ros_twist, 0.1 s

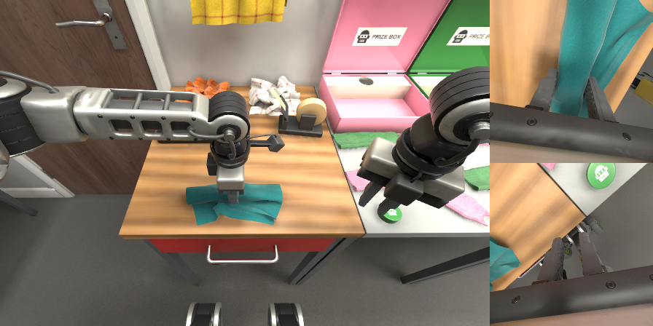R 296 -229 902, 0 0 -100, -50 -86 0, 22. L 368 26 825, -1 0 -100, -100 -1 1, 38. Base. Head 0 52. Camera 115 0 1249, 62 0 -79, 0 -100 0

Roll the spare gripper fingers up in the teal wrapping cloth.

right_twist: {linear: {x: 0.000, y: 0.000, z: 0.000}, angular: {x: 0.00, y: 0.00, z: 0.00}}
right_gripper: {position: 0.022}
left_twist: {linear: {x: 0.011, y: 0.001, z: -0.021}, angular: {x: 0.00, y: 0.00, z: 0.00}}
left_gripper: {position: 0.028}
cmd_vel: {linear: {x: 0.000, y: 0.000}, angular: {z: 0.00}}
head: {pan: 0.00, tilt: 0.00}
